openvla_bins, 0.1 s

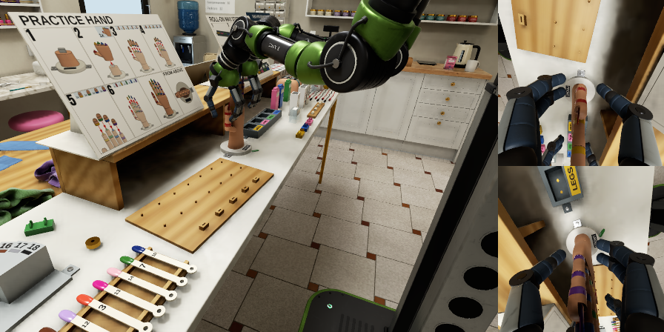R -16 -221 1007, -4 88 47, 84 28 -47, 45, tips 0 -31 146, 12 31 147, -12 31 147. L -75 -156 892, -4 89 46, -92 -21 33, 45, tips 0 32 146, 12 -30 146, -12 -30 146. Base. Camera 433, 4 -89 -46

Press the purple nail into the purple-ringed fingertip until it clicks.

128 130 129 128 128 128 91 128 128 128 128 128 128 128 128 128 129 132 134 128 129 128 91 128 128 128 128 128 128 128 128 128 128 128 128
